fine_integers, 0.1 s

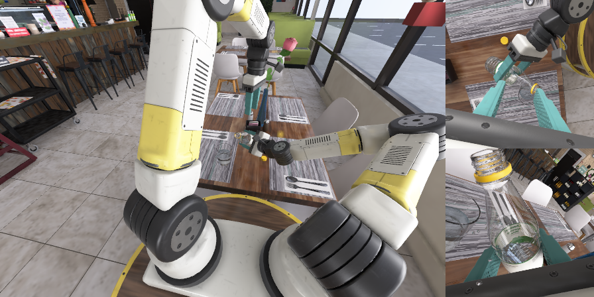R 645 40 128, 71 62 -34, 59 -26 76, 59. L 597 23 323, -1 0 -100, -92 39 1, 50. Camera -52 16 660, 74 15 -66, 20 -98 0
64481,4035,12839,16618,18256,17171,5860,59695,2277,32264,17276,-26200,-77,5034

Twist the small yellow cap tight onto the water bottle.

61911,2865,14043,18145,19030,17241,5601,59854,1919,31406,17278,-26207,-72,5034
